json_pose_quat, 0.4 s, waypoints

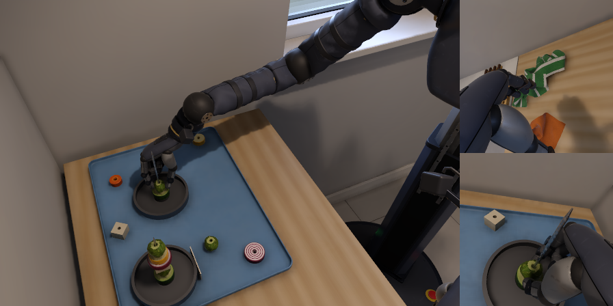R 531 -517 918, 26 23 -94, 67 -74 0, 12, tips 15 28 124, 15 65 126, 6 45 65, -10 42 58, -22 41 52. L 574 80 1145, 0 0 -100, -100 0 0, 96, tips 15 12 123, 21 -106 124, 4 -106 125, -13 -107 122, -28 -104 102. Base. Camera 836 -7 1642, -51 -45 -73, -67 74 0
{"right": {"position": [0.531, -0.517, 0.918], "rotation": [0.061, -0.919, -0.353, -0.163], "gripper": 0.012, "thumb": [0.015, 0.028, 0.124], "index": [0.015, 0.065, 0.126], "middle": [0.006, 0.045, 0.065], "ring": [-0.010, 0.042, 0.058], "little": [-0.022, 0.041, 0.052]}, "left": {"position": [0.574, 0.080, 1.145], "rotation": [0.000, 0.707, -0.707, -0.001], "gripper": 0.096, "thumb": [0.015, 0.012, 0.123], "index": [0.021, -0.106, 0.124], "middle": [0.004, -0.106, 0.125], "ring": [-0.013, -0.107, 0.122], "little": [-0.028, -0.104, 0.102]}, "base": [0.000, 0.000, 0.000]}

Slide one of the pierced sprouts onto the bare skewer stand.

{"right": {"position": [0.522, -0.525, 0.927], "gripper": 0.018, "thumb": [0.015, 0.023, 0.124], "index": [0.015, 0.069, 0.126], "ring": [-0.010, 0.041, 0.058], "little": [-0.021, 0.041, 0.052]}}
